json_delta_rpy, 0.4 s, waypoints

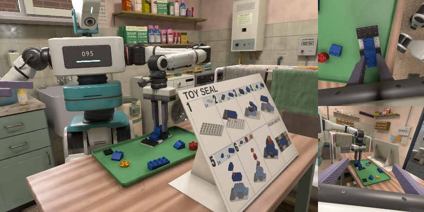R 423 -192 258, 9 99 -7, 100 -9 0, 128. L 359 270 51, 1 0 -100, -76 -65 -1, 30. Base. Camera 1170 96 358, -95 20 -25, 22 98 -4

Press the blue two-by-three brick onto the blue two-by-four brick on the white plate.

{"right": {"position": {"x": 0.9, "y": 0.5, "z": -0.4}, "rotation": {"roll": 0.0, "pitch": 0.1, "yaw": 0.0}}, "left": {"position": {"x": -2.9, "y": 0.7, "z": -10.4}, "rotation": {"roll": 0.0, "pitch": 0.8, "yaw": 0.0}, "grip": 0.01}, "base": {"forward": -0.1, "left": 0.0, "turn_left": 0.0}}
